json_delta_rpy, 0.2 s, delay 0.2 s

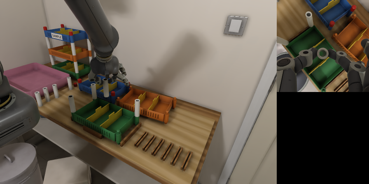R 483 -62 1058, 39 37 -84, 75 -66 5, 19, tips 0 -23 175, 30 94 176, 0 19 178, -30 97 176. Camera -60 -571 1422, 74 45 -50, 53 -85 3

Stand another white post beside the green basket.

{"arm": {"position": {"x": -25.9, "y": -39.1, "z": -8.0}, "grip": 0.03}}
